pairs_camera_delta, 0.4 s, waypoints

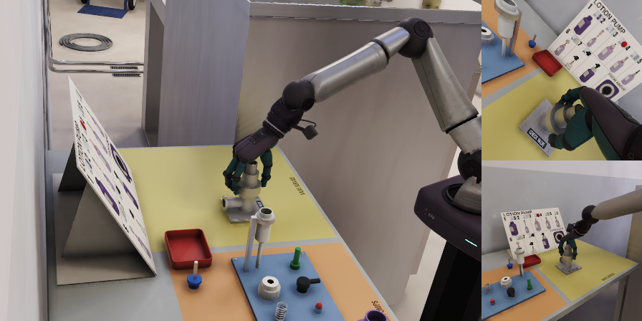R 20 57 1453, -10 87 49, -88 16 -45, 61, tips 15 9 125, 24 85 125, 6 84 125, -10 41 63, -22 39 57. Base. Camera 821, 11 -87 -48

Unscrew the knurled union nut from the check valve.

position x=+0 y=-2 z=+0 rotation rx=-6.1 ry=+42.8 rz=+24.8 grip=-1 thumb thumb_x=+0 thumb_y=+0 thumb_z=+0 index index_x=+0 index_y=+0 index_z=+0 middle middle_x=+0 middle_y=+0 middle_z=+0 ring ring_x=+0 ring_y=+0 ring_z=+4 little little_x=+0 little_y=+0 little_z=+2 | base forward=+0 left=+0 turn_left=+0.0
